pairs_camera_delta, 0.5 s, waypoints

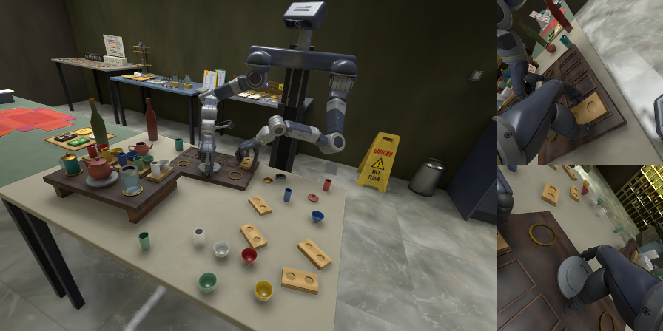R -176 1 1012, -13 87 48, 11 49 -86, 96, tips 13 -11 123, 23 104 124, 5 108 126, -10 43 55, -22 42 51. L -8 -22 1084, -12 88 47, 95 24 -20, 45, tips 16 -15 124, 24 -76 125, 6 -75 125, -10 -43 56, -22 -41 51. Base. Camera 560, 9 -87 -49

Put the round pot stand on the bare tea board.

R: position x=+3 y=-27 z=-16 thumb thumb_x=+0 thumb_y=-1 thumb_z=+0 index index_x=-1 index_y=+0 index_z=+0 middle middle_x=-1 middle_y=+0 middle_z=+0 ring ring_x=+0 ring_y=+0 ring_z=+0 little little_x=+0 little_y=+0 little_z=+0 | L: position x=+0 y=+0 z=+0 grip=-15 thumb thumb_x=+1 thumb_y=-15 thumb_z=-2 index index_x=-1 index_y=+7 index_z=-1 middle middle_x=+0 middle_y=+7 middle_z=-2 ring ring_x=+0 ring_y=+0 ring_z=+0 little little_x=+1 little_y=+1 little_z=+1 | base forward=+0 left=+0 turn_left=+0.0
